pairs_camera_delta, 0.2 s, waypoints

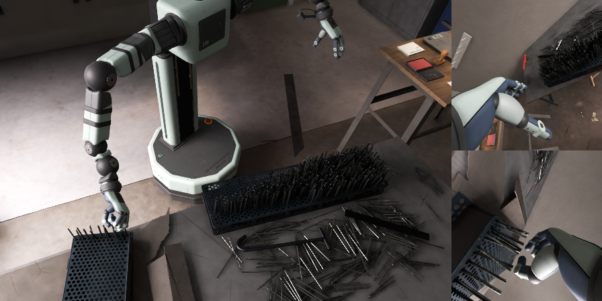R -358 247 1111, -39 92 -9, 89 35 -29, 8, tips 15 25 90, 15 54 91, 5 36 62, -8 34 55. L 373 -372 1321, -4 64 76, -73 -54 42, 81, tips 13 10 103, 18 -89 104, 3 -89 105, -11 -90 102. Base. Camera 1161, 4 -65 -76

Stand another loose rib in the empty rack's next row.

R: position x=+0 y=-5 z=-5 grip=+1 thumb thumb_x=+0 thumb_y=+0 thumb_z=+0 index index_x=+0 index_y=+0 index_z=+0 middle middle_x=+0 middle_y=+0 middle_z=+1 ring ring_x=+0 ring_y=+0 ring_z=+0 | L: position x=+0 y=+0 z=+0 rotation rx=-0.1 ry=+0.0 rz=+0.0 | base forward=+0 left=+0 turn_left=+0.0
